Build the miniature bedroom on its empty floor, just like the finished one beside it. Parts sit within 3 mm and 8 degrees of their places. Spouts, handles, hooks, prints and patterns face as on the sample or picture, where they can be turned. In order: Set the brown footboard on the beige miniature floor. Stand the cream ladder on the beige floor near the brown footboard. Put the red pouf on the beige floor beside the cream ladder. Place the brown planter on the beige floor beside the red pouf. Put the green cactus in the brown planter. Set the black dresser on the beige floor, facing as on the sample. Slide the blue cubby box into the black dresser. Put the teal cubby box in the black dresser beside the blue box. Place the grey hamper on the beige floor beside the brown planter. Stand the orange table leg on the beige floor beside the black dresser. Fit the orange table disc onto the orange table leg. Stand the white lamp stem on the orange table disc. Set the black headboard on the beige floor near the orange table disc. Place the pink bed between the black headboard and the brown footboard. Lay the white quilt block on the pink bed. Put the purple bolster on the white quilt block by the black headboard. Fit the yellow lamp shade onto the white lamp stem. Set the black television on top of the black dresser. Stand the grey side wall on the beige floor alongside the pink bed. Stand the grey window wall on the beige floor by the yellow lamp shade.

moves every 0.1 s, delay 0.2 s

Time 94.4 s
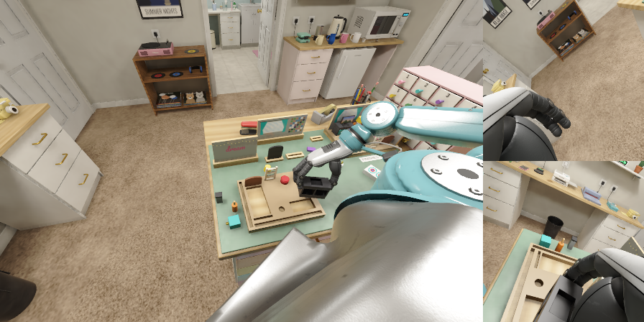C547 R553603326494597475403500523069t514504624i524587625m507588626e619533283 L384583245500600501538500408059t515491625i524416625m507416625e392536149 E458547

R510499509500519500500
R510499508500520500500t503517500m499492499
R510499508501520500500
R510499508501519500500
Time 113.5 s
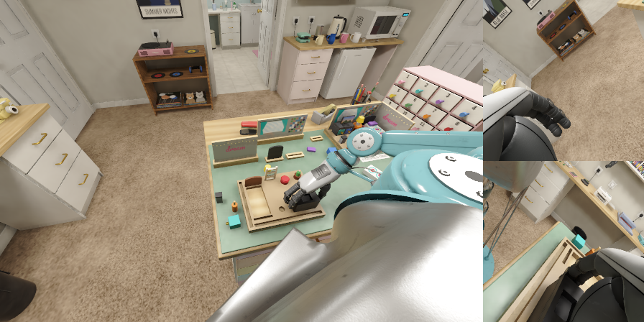C547 R547617320500600500402500478085t514497624i524596625m507597625e618539287 L384583245500600501538500408059t515491625i524416625m507416625e392536149 E458547

R500495500
R500491500
R500486499
R500483499
R500482500
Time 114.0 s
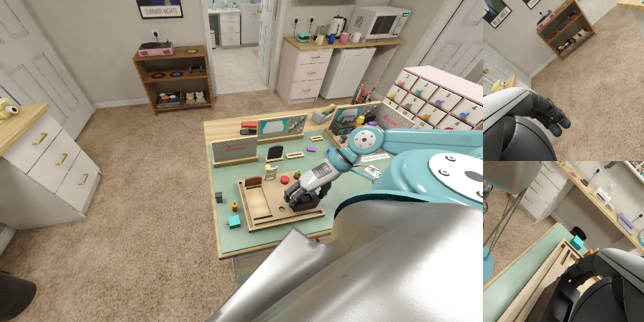C547 R547613320500600500402500478085t515497624i524596625m507597625e618538285 L384583245500600501538500408059t515491625i524416625m507416625e392536149 E458547

R500485500
hold
hold
hold
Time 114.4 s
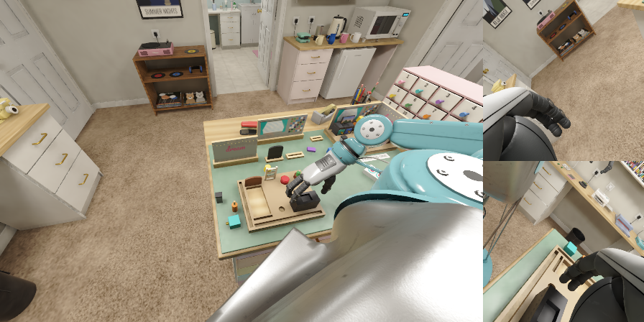C547 R547607320500600500402500478085t515497624i524596625m507597625e619536283 L384583245500600501538500408059t515491625i524416625m507416625e392536149 E458547

Ri499501500m499499500
Rt500498500i497503500m499486498
Rt500495500i494506500m498460482
Rt500492499i493507499m499453464
Rt500493499i494506498m501464453
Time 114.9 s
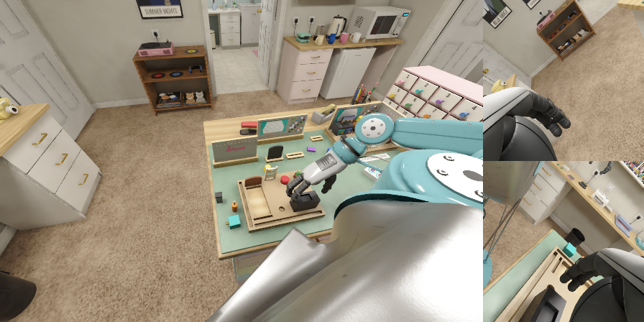C547 R547607320500600500402500478080t515495624i521600625m506580622e619537283 L384583245500600501538500408059t515491625i524416625m507416625e392536149 E458547

hold
Ri498502499
hold
hold
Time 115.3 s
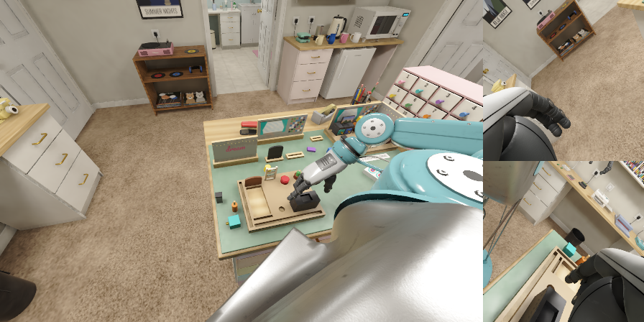C547 R547607320500600500402500478071t515488623i516603625m506544577e619537283 L384583245500600501538500408059t515491625i524416625m507416625e392536149 E458547

R501497502500504500500t500505502i500493501e501504494
R503494504500507500500t500511501i500487501e501502491
R505493506499510500500t500511501
R506495508499512500500t500512501i500494499
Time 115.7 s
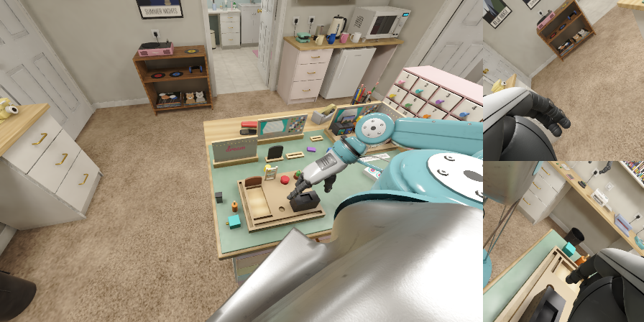C547 R547606321500600500401500483064t515491624i515596627m507544575e619537281 L384583245500600501538500408059t515491625i524416625m507416625e392536149 E458547

R508496510499515500500t500508500i500494499
R509497511499517500500i500490500
R509497511499519500500t500502498i500489500
R508497512499519500500t500507499i500489500
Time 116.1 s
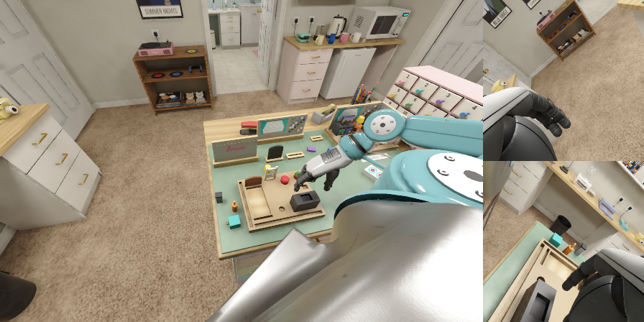C547 R551604325500600498400500505046t515504625i515585626m507544575e620535276 L384583245500600501538500408059t515491625i524416625m507416625e392536149 E458547

R509498512499519500500t500511500i500495500
R509498512499519501500t500512500i500495500e500498490
R509498511499519501500t500511500
R510499511499519501500t500501500i500494499m500500499
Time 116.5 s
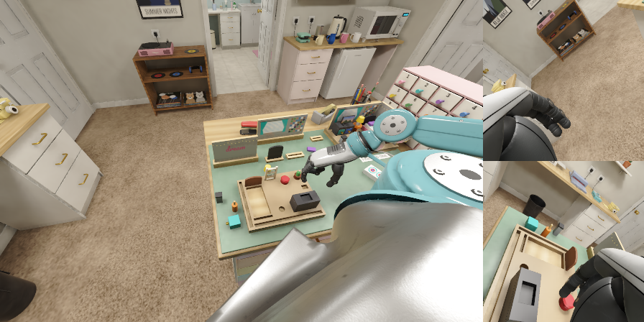C547 R554603330498600496405500533032t515513624i515576626m507544575e620533272 L384583245500600501538500408059t515491625i524416625m507416625e392536149 E458547

R510499512499519501500t500499500i500499500
R509499512499519501500t500502500
R509499512499519501500t500506499i500495499
R509499511499519501500t500502500i500501500e499492498
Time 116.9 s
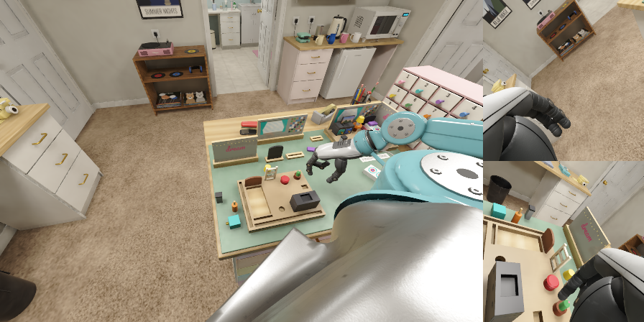C547 R558603334496600496417499555027t515516624i515572625m507544574e619530270 L384583245500600501538500408059t515491625i524416625m507416625e392536149 E458547

R509499511499519501500t500502500i500501500e499493499
R510500512499519501500e499494500
R510500512499520501500e499497500
R509500511499520501500e500503498
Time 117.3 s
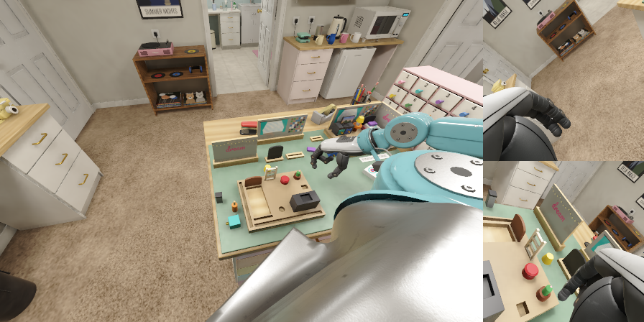C547 R561603339493600495435499576024t515520624i515573625m507544574e619527270 L384583245500600501538500408059t515491625i524416625m507416625e392536149 E458547

R509499511500519501500e501508496
R510499511500519501500e501514496
R510500511500519501500
R509500511499519501500
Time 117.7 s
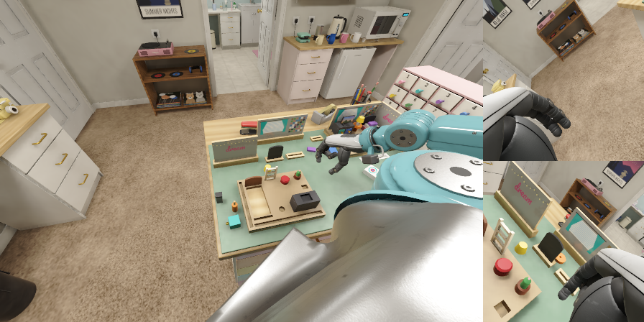C547 R566602344491600497459499591023t515520624i515573625m507544574e619530268 L384583245500600501538500408059t515491625i524416625m507416625e392536149 E458547

R508500510500517501500
R507500509500515501500
R504500505500509501500
hold
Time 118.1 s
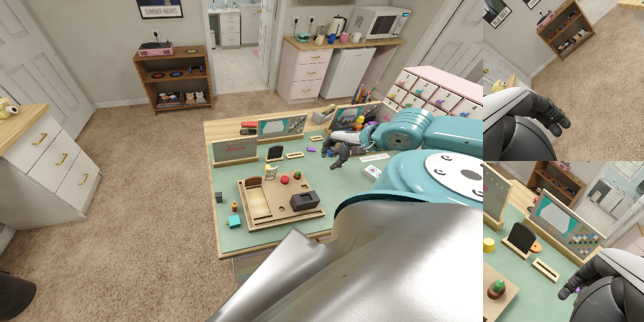C547 R569602349488599499485499599023t515520624i515573625m507544574e620536268 L384583245500600501538500408059t515491625i524416625m507416625e392536149 E458547

R500500500
hold
R501500501500501500500
R503500504500506500500
R505501507499511501500
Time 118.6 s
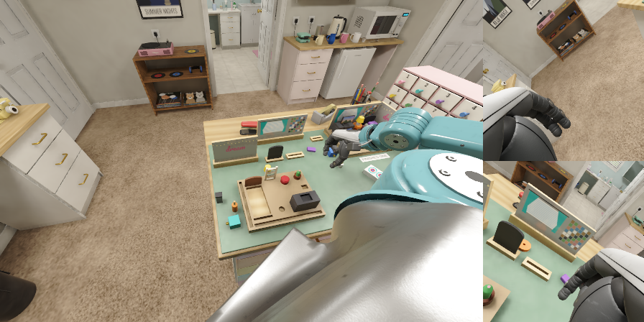C547 R570602350488599499490499599023t515520624i515573625m507544574e620536268 L384583245500600501538500408059t515491625i524416625m507416625e392536149 E458547

R507501509499515502500
R509501511500518501500e500516506
R509500511501520501500e499516508
R509500511501520501500e499515509
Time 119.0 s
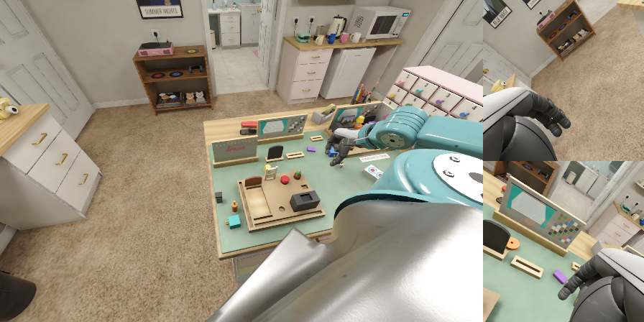C547 R572603353486599501508500600023t515520624i515573625m507544574e620541270 L384583245500600501538500408059t515491625i524416625m507416625e392536149 E458547

R509501511500519501500
R509501512500519501500
R509502512500520501500
R509502511501520501500
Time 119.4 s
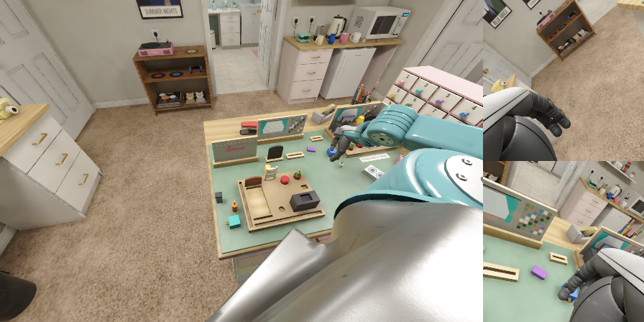C547 R576603358485599506536500593023t515520624i515573625m507544574e619546275 L384583245500600501538500408059t515491625i524416625m507416625e392536149 E458547

R509502511501519501500
R509502512501519501500
R509502512501519501500e497506519
R509503511501520501500e495507519
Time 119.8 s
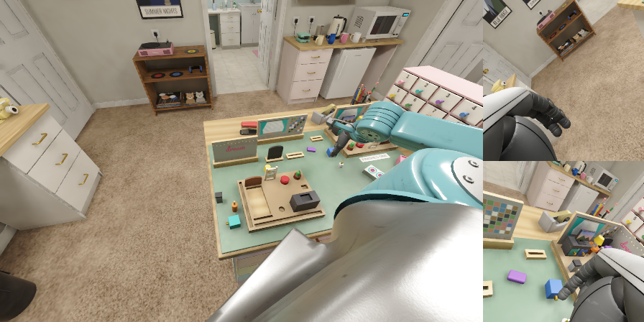C547 R581604364486598512564500576023t515520624i515573625m507544574e618548283 L384583245500600501538500408059t515491625i524416625m507416625e392536149 E458547

R509503511501520500500e495504520
R509504511501519500500e494503521
R509505511501519501500
R508506512501520501500
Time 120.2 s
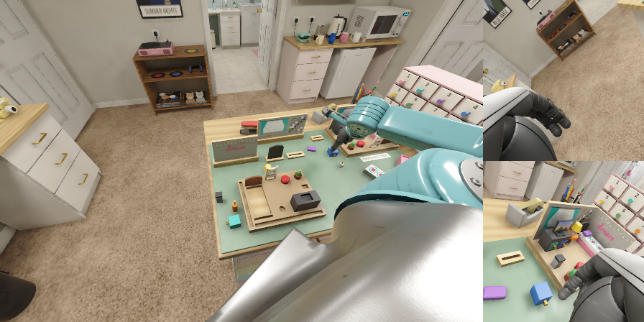C547 R584605369488598517582500557023t515520624i515573625m507544574e616551291 L384583245500600501538500408059t515491625i524416625m507416625e392536149 E458547

R508506512501520500500
R509507511501519500500
R508509511501518500500
R507511510501517500500
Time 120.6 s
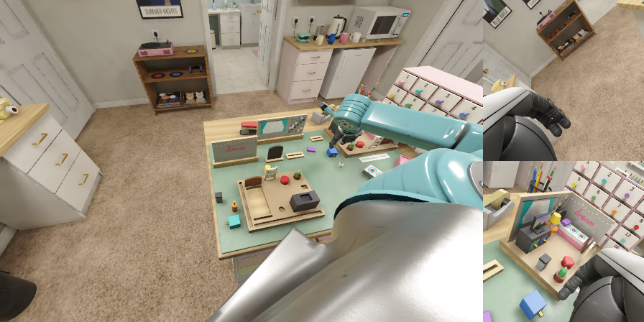C547 R588608374493598521595500531023t515520624i515573625m507544574e613550301 L384584245500600500538500408059t515491625i524416625m507416625e392536149 E458547

R507513509501515500500
R506515507501512500500
R503517505501508500500
R501516502501504500500
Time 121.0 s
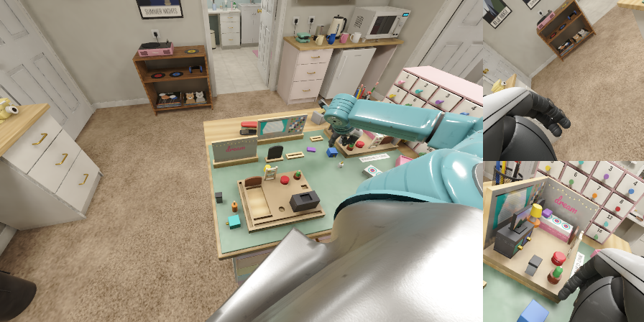C547 R591613378498597523600500508023t515520624i515573625m507544574e609549309 L384584245500600501538500408059t515491625i524416625m507416625e392536149 E458547

R501510501
hold
hold
hold
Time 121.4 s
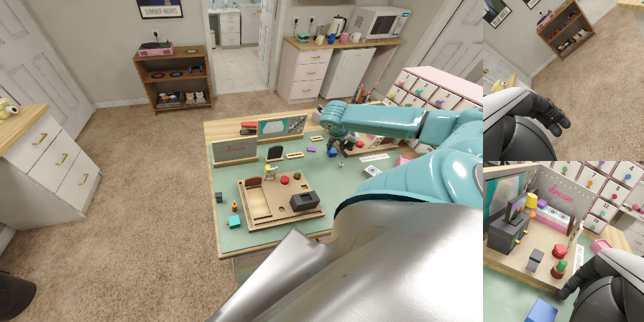C547 R592618379499597525600500502023t515520624i515573625m507544574e607548311 L384584245500600501538500408059t515491625i524416625m507416625e392536149 E458547

R500504499e499495503
R500509499499499500500e498493505
R500511500e497494506
R500510500500500500500e497496505
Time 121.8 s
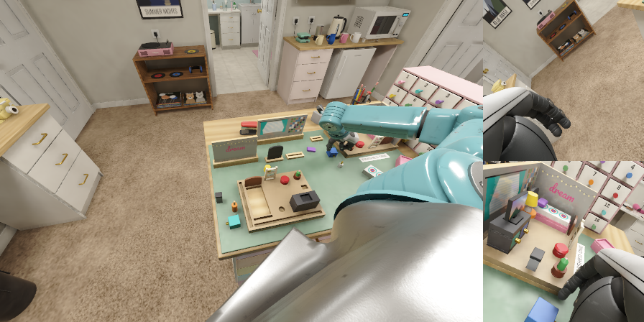C547 R592620379499597524600500503023t515520624i515573625m507544574e607546312 L384583245500600501538500408059t515491625i524416625m507416625e392536149 E458547

R500509500e497496505
R501507500e498496504
R500504500
hold
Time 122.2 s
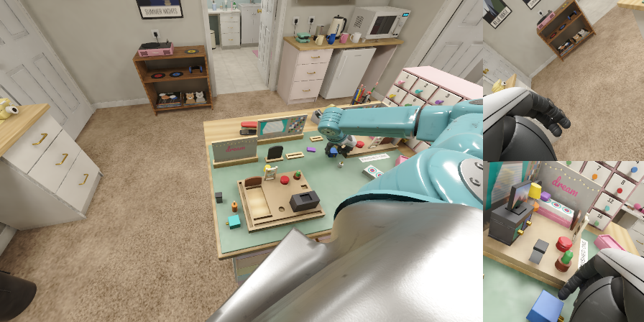C547 R592624379499597524600500503023t515520624i515573625m507544574e605545315 L384584245500600501538500408059t515491625i524416625m507416625e392536149 E458547

hold
hold
Rt500504500i500495500
hold
Rt500504500i500495500
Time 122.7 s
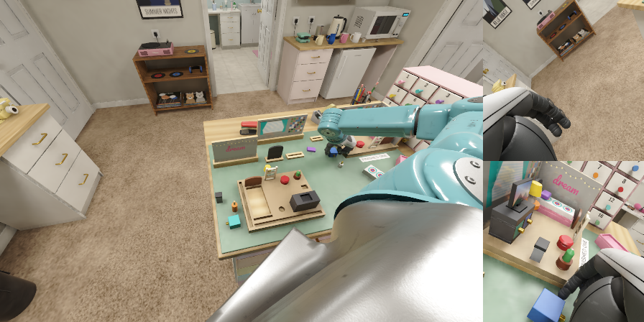C547 R592624379499597524600500503020t515522624i515571625m507544574e605544315 L384583245500600501538500408059t515491625i524416625m507416625e392536149 E458547

Rt500504500i500495500
Rt500504500i500495500
Rt500501500i500498500
Rt500504499i501496499
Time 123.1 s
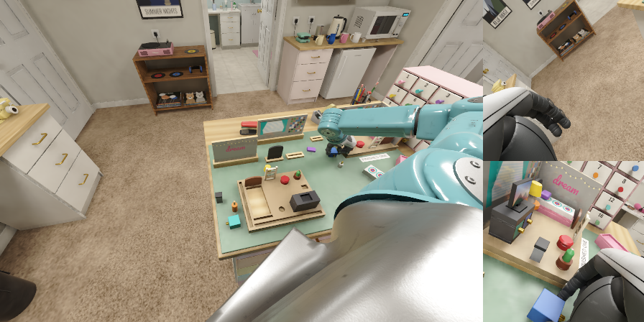C547 R592624379499597524600500503015t516525625i515567626m507544574e605544315 L384583245500600501538500408059t515491625i524416625m507416625e392536149 E458547

Rt500509498i501491497m500500497
Rt501513497i502487496
Rm500500497
R500497500t501513497m500500497
R500492500i501488497m500500497
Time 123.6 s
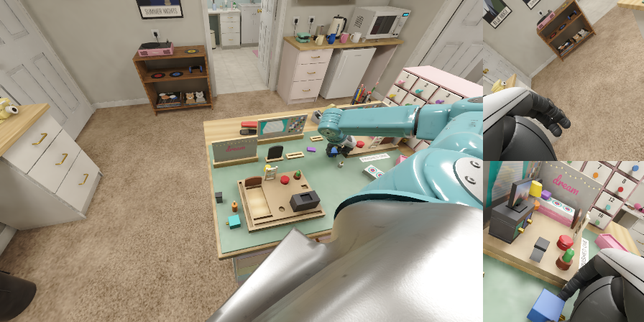C547 R592624379499597524600500503014t515526624i516565625m507544571e605544315 L384583245500600501538500408059t515491625i524416625m507416625e392536149 E458547

R499486499500498500500m500500497
R497480498500495500500
R495477496500492500500m500500497
R493479494500488500500
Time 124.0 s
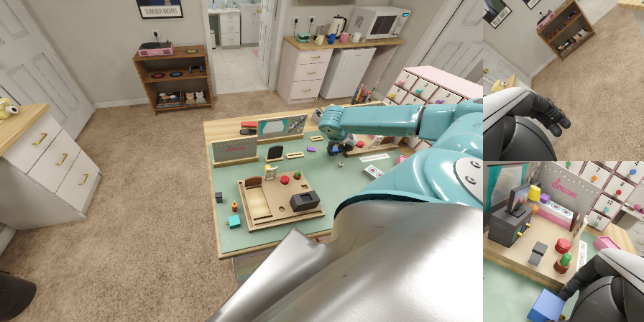C547 R592619378499597524600500505014t515526624i515565625m507544568e607545312 L384583245500600501538500408059t515491625i524416625m507416625e392536149 E458547

R492483493500484500500
R492486492500482500500m500500497
R491488492500482500500e510503477
R490490491500482500500
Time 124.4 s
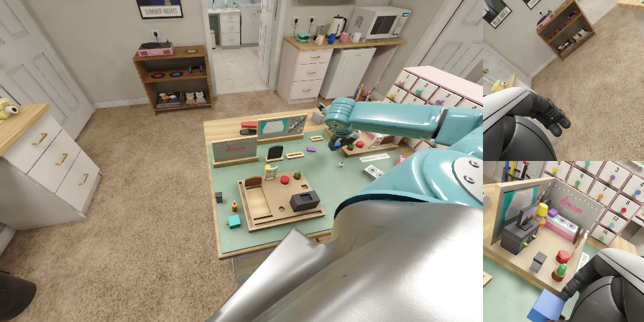C547 R589611376494597523597500524014t515526624i515565625m507544565e612545303 L384583245500600501538500408059t515491625i524416625m507416625e392536149 E458547

R490492491500481500500m500501499
R490493491500481500500
R491494492500482500500
R490495492500482501500
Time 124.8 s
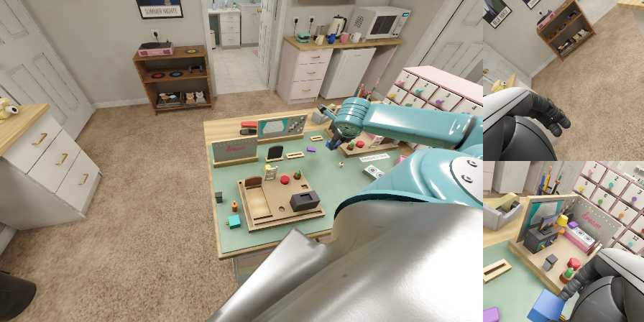C547 R584607372488597520587500550014t515526624i515565625m507544563e616545294 L384583245500600501538500408059t515491625i524416625m507416625e392536149 E458547

R490497491500481501500
R490497491500481500500
R491497492500482500500e504499482
R490497492500482501500
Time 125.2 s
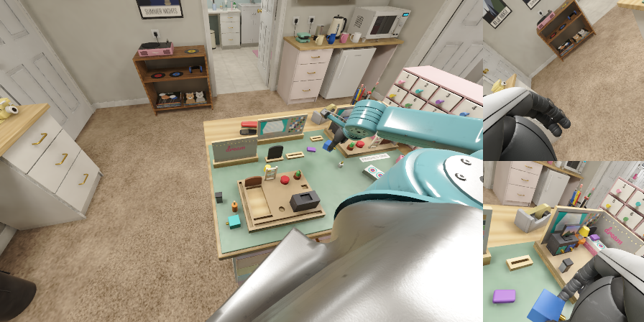C547 R580605368483597516570500572014t515526624i515565625m507545563e618543287 L384583245500600501538500408059t515491625i524416625m507416625e392536149 E458547

R490497492500481501500
R490498492500481500500
R490499492500481500500
R490498491500482500500
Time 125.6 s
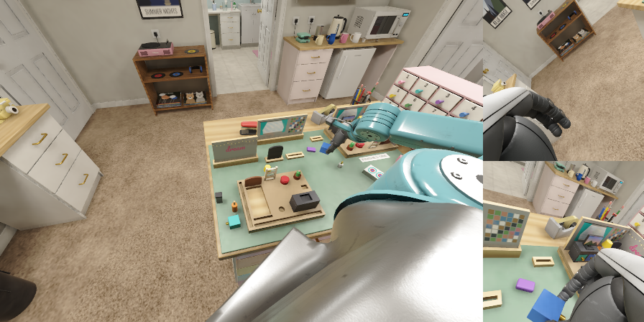C547 R575604364479597510544500590014t515526624i515565625m507545563e619541280 L384584245500600501538500408059t515491625i524416625m507416625e392536149 E458547

R491498491500482500500
R491499492500481500500
R490500492500481501500
R490500492500482501500e499488499
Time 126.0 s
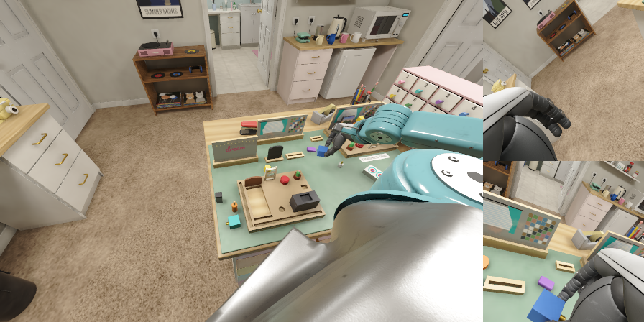C547 R571603360477597505521500598014t515526624i515565625m507545563e620536277 L384584245500600501538500408059t515491625i524416625m507416625e392536149 E458547

R491500492500483500500
R492499493500485500500
R493500495500489500500
hold
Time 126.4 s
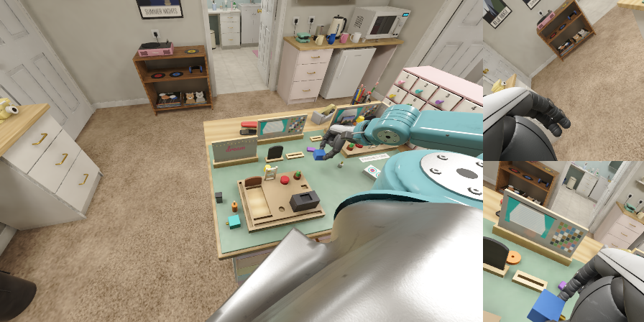C547 R567603357476597499495500600014t515526624i515565625m507545563e619530277 L384584245500600501538500408059t515491625i524416625m507416625e392536149 E458547

hold
hold
R497500498500494500500
R493500495500488500500
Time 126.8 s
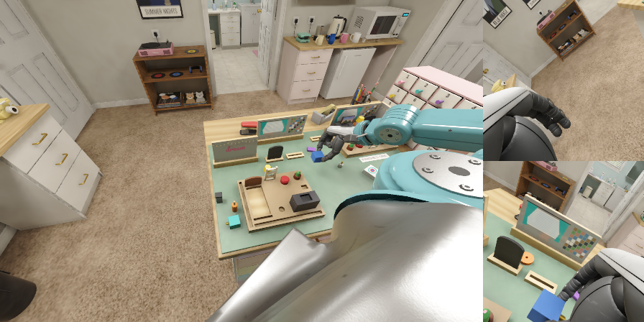C547 R566603356476597497488500599014t515526624i515565625m507545563e619528278 L384584245500600501538500408059t515491625i524416625m507416625e392536149 E458547

R491500493499484500500e496484509
R491500492499483500500e496487509
R490500492500482500500
R490501492501482500500
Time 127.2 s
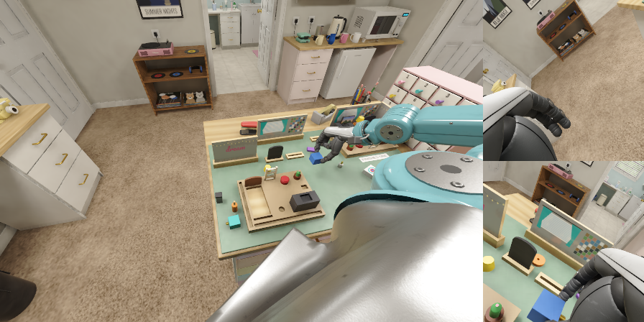C547 R563603353477597492470501595014t515526624i515565625m507545563e617522281 L384583245500600501538500408059t515491625i524416625m507416625e392536149 E458547

R490501492500482500500
R489501492500481500500
R489501491500481501500
R489501491500481501500
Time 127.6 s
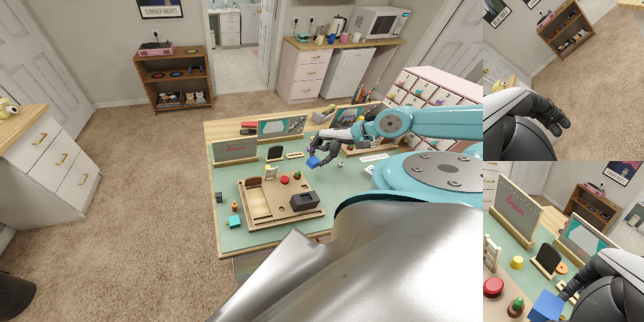C547 R558603349481597486443500582014t515526624i515565625m507545563e618526282 L384583245500600501538500408059t515491625i524416625m507416625e392536149 E458547

R489501491500481500500
R489502492500481500500
R490502492500482500500
R490502492500482500500
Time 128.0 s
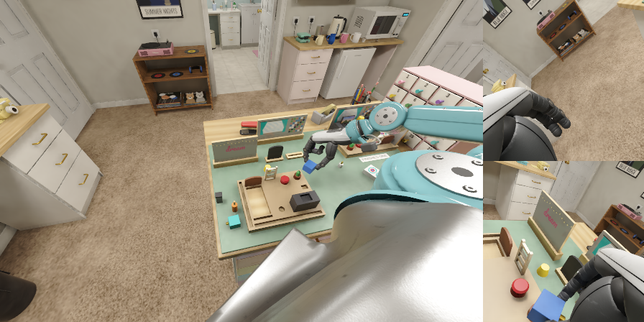C547 R554604345484597482425500566014t515526624i515565625m507545563e618533285 L384583245500600501538500408059t515491625i524416625m507416625e392536149 E458547

R490502491500482500500
R489503491500481500500
R489503492500481500500
R489503492500482499500
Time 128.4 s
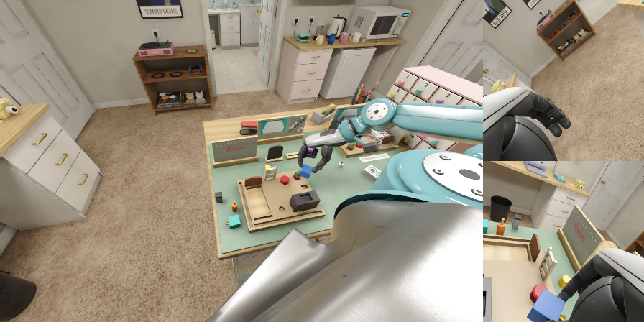C547 R550605342489597478410500543014t515526624i515565625m507545563e617536290 L384583245500600501538500408059t515491625i524416625m507416625e392536149 E458547

R489504491500482500500
R489505491500482500500
R489506491500482500500
R489507491500482500500
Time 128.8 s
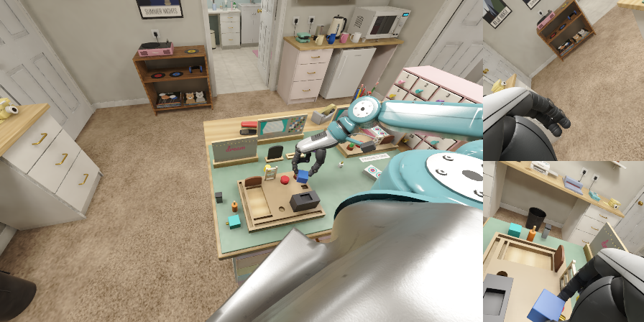C547 R546606338496597477401500517014t515526624i515565625m507545563e615537298 L384583245500600501538500408059t515491625i524416625m507416625e392536149 E458547

R490509492500483500500
R491510493500485500500
R493512494500488500500
R495514495500490500500
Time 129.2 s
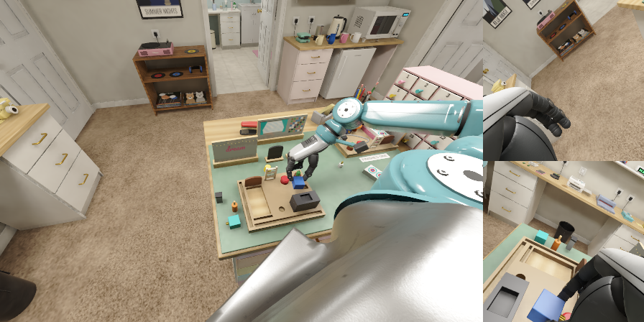C547 R541610334502597477401500489014t515526624i515565625m507545563e611539306 L384583245500600501538500408059t515491625i524416625m507416625e392536149 E458547

R497514497500494500500
R498512499
R500507500
R500503500
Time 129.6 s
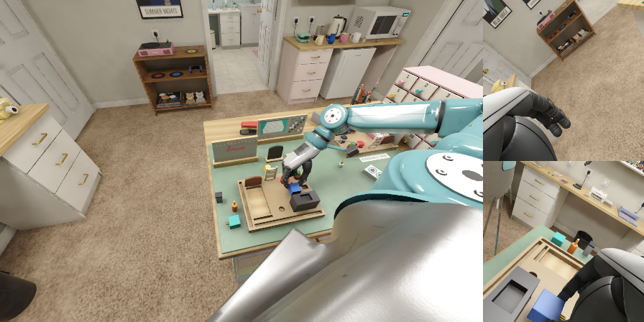C547 R540616332505597477402500479014t515526624i515565625m507545563e609539310 L384583245500600501538500408059t515491625i524416625m507416625e392536149 E458547

hold
hold
R500500499499499499500
R499501498499498499500
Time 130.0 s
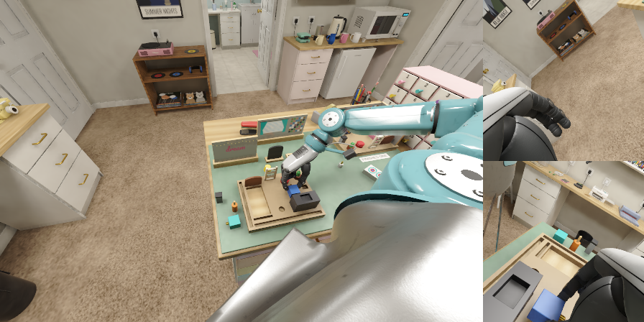C547 R540617332505597477402500479014t515526624i515565625m507545563e608539311 L384583245500600501538500408059t515491625i524416625m507416625e392536149 E458547

hold
R499501499499499500500
R500501498
R501501497
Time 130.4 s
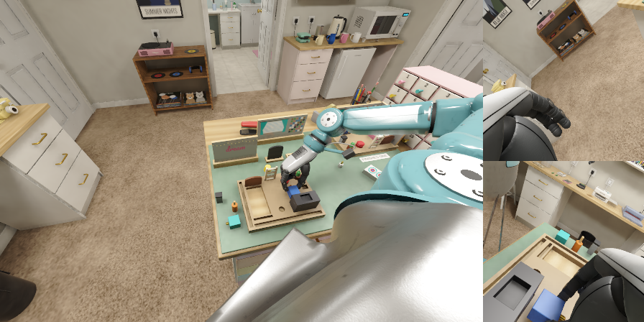C547 R539617332506597476403500477014t515526624i515565625m507545563e608539312 L384583245500600501538500408059t515491625i524416625m507416625e392536149 E458547

R501500497
R501500497
R500500497
R500500497
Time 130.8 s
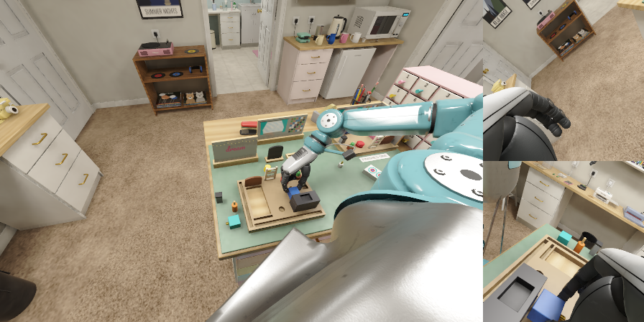C547 R540617331506597475403500477014t515526624i515565625m507545563e608539311 L384583245500600501538500408059t515491625i524416625m507416625e392536149 E458547

R501499497
R501500497
hold
hold
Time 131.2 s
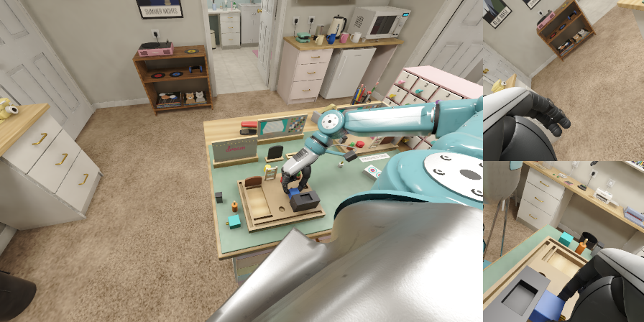C547 R540617329506597475403500477014t515526624i515565625m507545563e609539310 L384583245500600501538500408059t515491625i524416625m507416625e392536149 E458547

hold
R501499498
R501499495
R501500495
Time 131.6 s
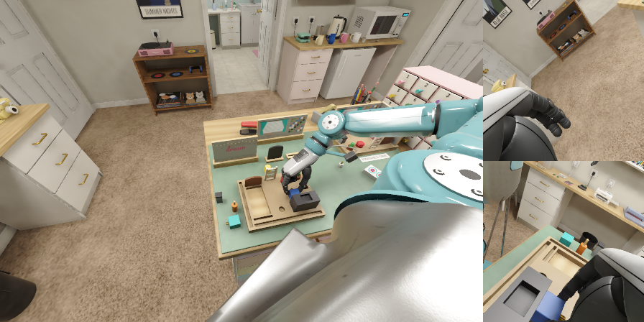C547 R540617329506597475403500477014t515526624i515565625m507545563e609539310 L384583245500600501538500408059t515491625i524416625m507416625e392536149 E458547

R501500496
hold
hold
hold
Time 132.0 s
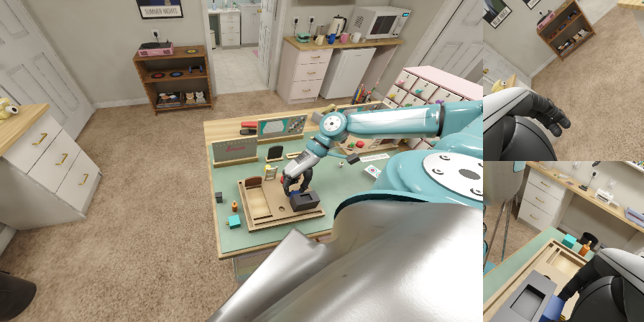C547 R540617327506597475403500477014t515526624i515565625m507545563e610539309 L384583245500600501538500408059t515491625i524416625m507416625e392536149 E458547

Rt501507499i501494499
Rt500499500i500499500
Ri500501500
Rt500498500i500501500
Rt500498500i500502500
Rt500497500i500503500
